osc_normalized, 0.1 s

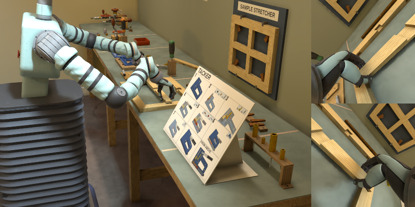R 578 -98 31, 0 1 -100, 100 3 0, 27, tips 13 19 104, 18 58 105, 3 58 105. L 574 172 33, 0 2 -100, -100 -2 0, 27, tips 13 -20 104, 18 -59 105, 4 -59 106. Base. Camera 33 -1716 693, 27 89 -37, 96 -29 0

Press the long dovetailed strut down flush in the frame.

[0.000, 0.000, -0.014, 0.000, 0.000, 0.000, 0.70, 0.000, 0.000, 0.000, 0.000, 0.000, 0.000, 0.000, 0.000, 0.000, 0.000, -0.003, -0.013, 0.000, 0.000, 0.000, 0.70, 0.000, 0.000, 0.000, 0.000, 0.000, 0.000, 0.000, 0.000, 0.000, 0.000, 0.000, 0.000]
